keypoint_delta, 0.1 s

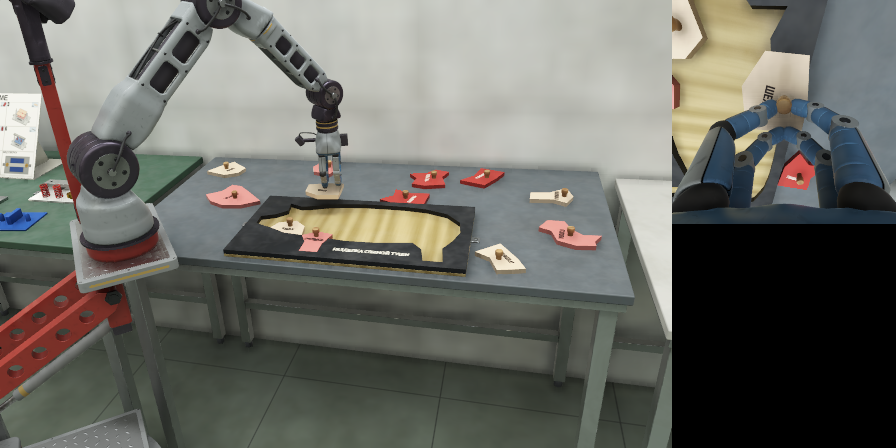R -54 648 1554, 1 100 2, 5 -2 100, 11, tips 18 -13 146, 18 14 146, -18 5 146, -18 -5 146. Base. Camera 739, -3 45 89, 100 6 0

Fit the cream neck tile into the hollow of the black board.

R502517468503499508497500486t500520490i500470485m500469480r500531480 B500500500
